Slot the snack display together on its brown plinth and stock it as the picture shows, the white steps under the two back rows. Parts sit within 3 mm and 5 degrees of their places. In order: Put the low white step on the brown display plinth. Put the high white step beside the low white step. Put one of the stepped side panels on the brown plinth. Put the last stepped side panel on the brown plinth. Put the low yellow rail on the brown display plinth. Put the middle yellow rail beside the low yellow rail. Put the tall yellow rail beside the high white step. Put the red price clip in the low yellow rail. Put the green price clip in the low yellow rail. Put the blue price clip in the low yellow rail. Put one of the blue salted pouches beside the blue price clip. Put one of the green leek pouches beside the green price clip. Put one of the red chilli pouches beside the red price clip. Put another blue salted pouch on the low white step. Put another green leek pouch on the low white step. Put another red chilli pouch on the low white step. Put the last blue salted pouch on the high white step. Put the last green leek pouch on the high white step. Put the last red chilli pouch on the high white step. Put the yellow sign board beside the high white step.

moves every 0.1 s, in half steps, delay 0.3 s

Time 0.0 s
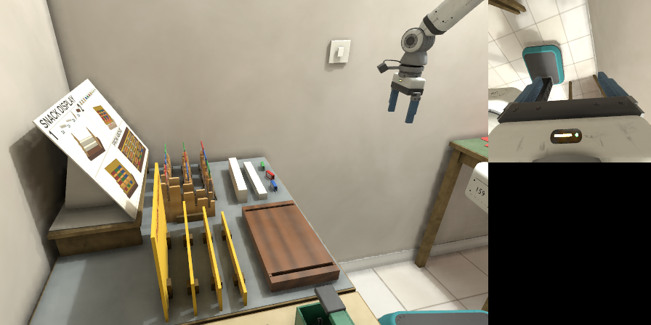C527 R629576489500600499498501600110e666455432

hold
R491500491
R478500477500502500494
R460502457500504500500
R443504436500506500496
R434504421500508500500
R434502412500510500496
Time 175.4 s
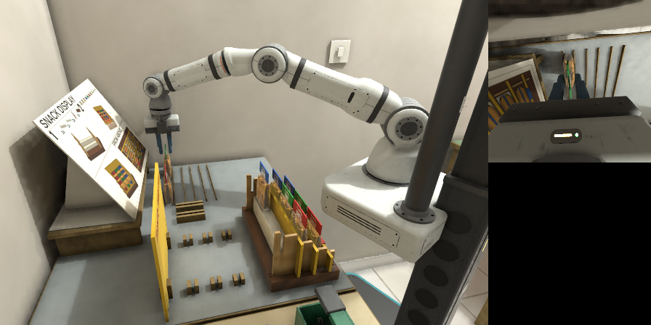C527 R432610493501600500597499522012e519531471

hold
hold
R503480496
R509460491
R527442472
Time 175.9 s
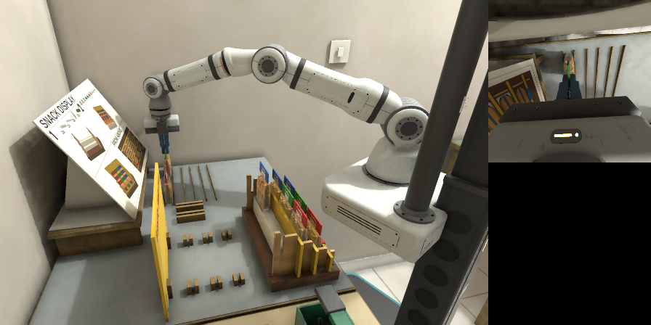C527 R432611493501600500597499522002e519531471

R545438450
R558436435
R564438430
R566440429
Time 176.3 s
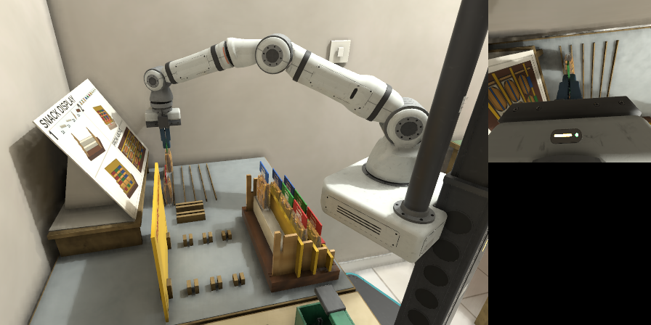C527 R437601488500600500597500522002e524518468

R566442429
R565442427
R567442426
R567442426
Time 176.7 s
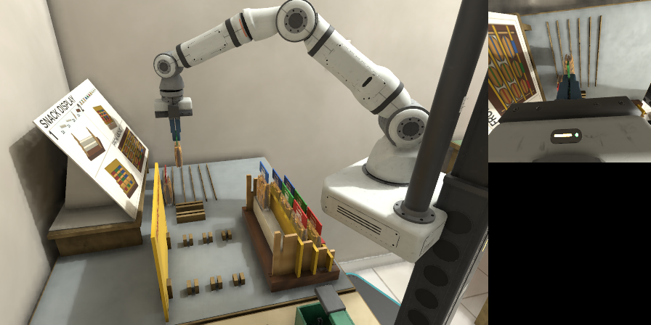C527 R450588473500600500597500522002e537499460

R566442429
R566442429
R565442427
R565442427
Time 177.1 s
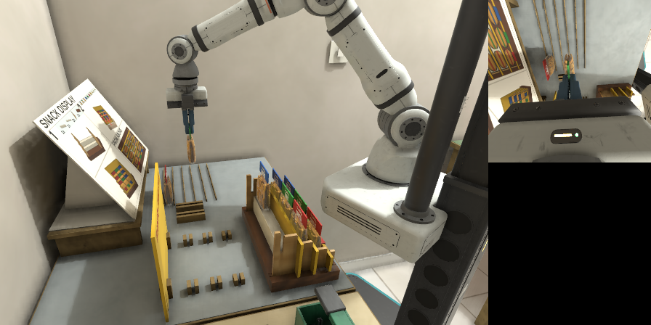C527 R463578460500600500597500522002e547488454

R565442427
R566442429
R567442426
R567442426
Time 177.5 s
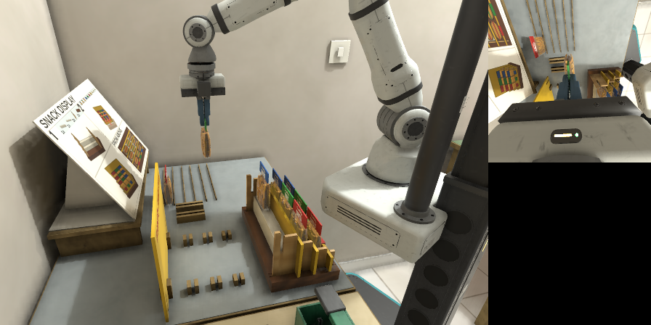C527 R478565443500600500597500522002e566476447

R565442427
R565442427
R565442427
R565442427
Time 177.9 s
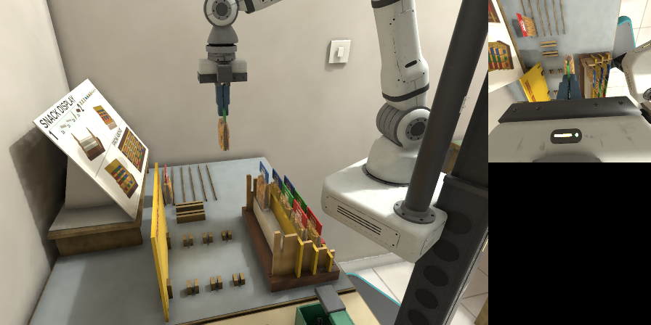C527 R492553428500600500597500522002e580470443

R566446429
R565468427
R563500428
R550546443
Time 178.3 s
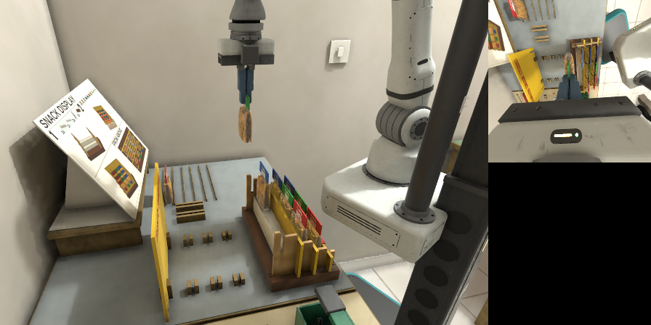C527 R504543415500600501597500522002e589468442

R535584461
R518606478
R511610486
R507606492
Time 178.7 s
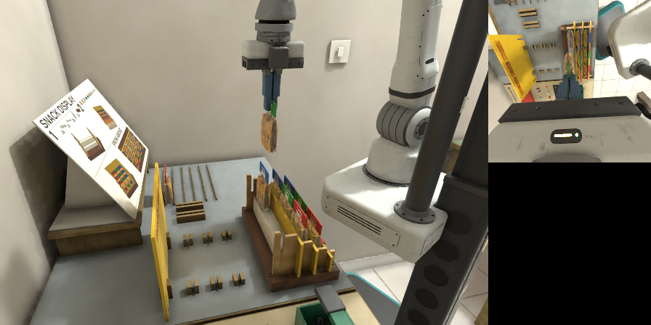C527 R516549402501600501597499522002e596467441

R505596496
R501574497
R499550498
R500524500
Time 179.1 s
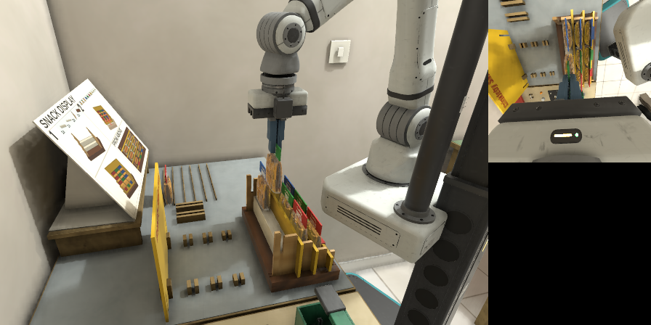C527 R518571400501600501597499522002e590468437

hold
hold
hold
R500506500
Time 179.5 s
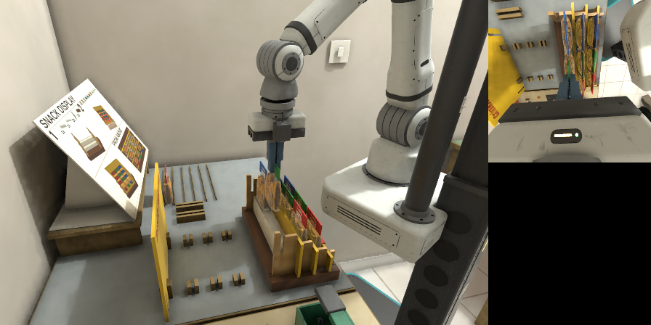C527 R518578399501600500597499522002e587469436

R500512500
R500520500
R499524498
R500536500
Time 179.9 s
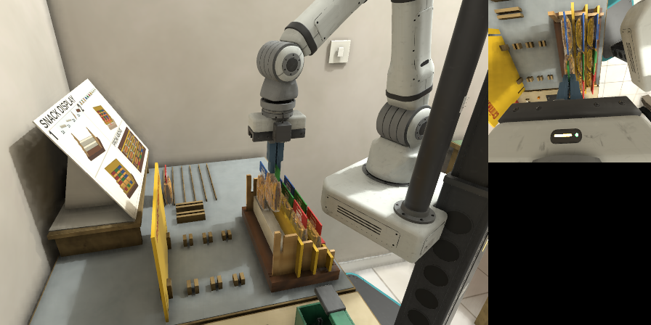C527 R518579399501600500597499522002e586469436

R502544499
R500542500
R500530500
R500516500
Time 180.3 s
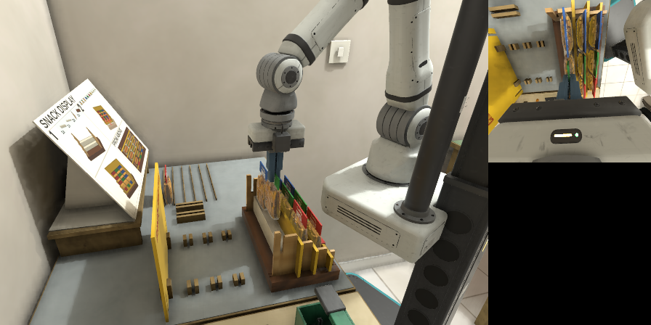C527 R518586399501600501597499522002e583471434

hold
hold
R500500500500500500514
R500500500500500500511
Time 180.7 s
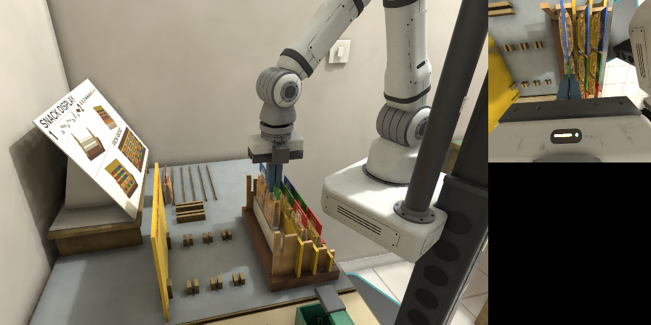C527 R518590399501600500597499522002e580472432

hold
hold
hold
hold
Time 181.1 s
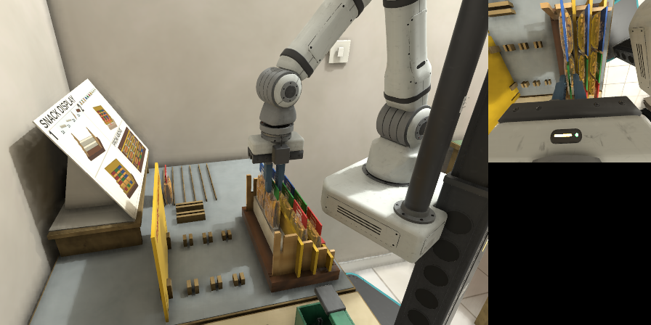C527 R518590399501600500597499522016e580472432

R500480500
R497460504
R475452518
R450460535
R425478551
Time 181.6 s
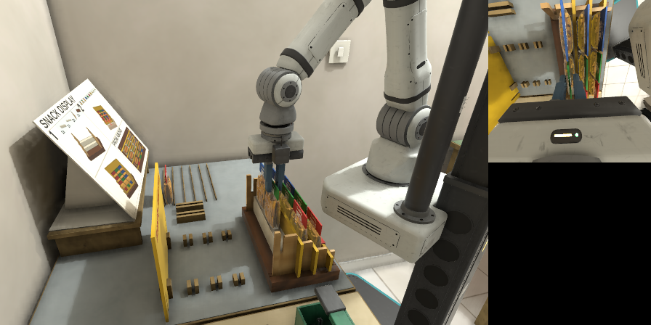C527 R518588399501600501597499522013e582471433

R412496562500500500503
R406508567
R405514565500500500505
R405516565
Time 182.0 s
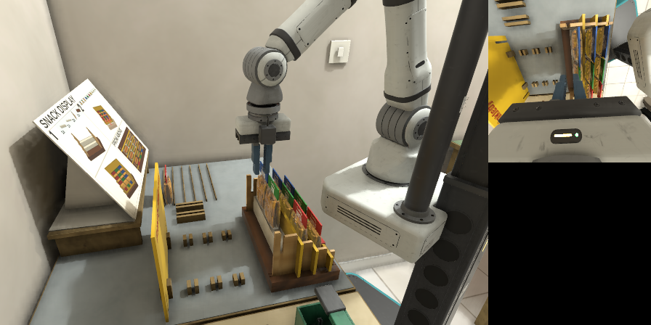C527 R507581407501600500597499522013e577472436

R407518564
R407520566
R407522566501498502503
R405522565
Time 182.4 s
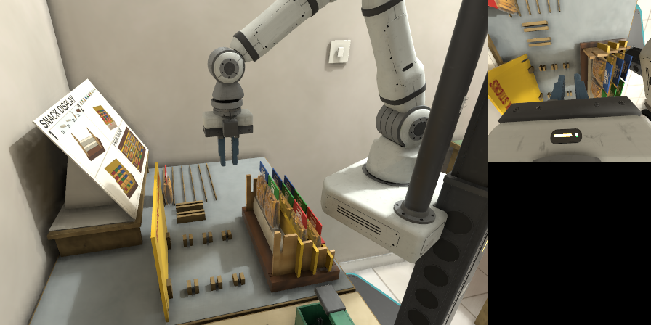C527 R490583419501600499597499522018e566477438

R407524564
R407524564
R408526563
R414528561
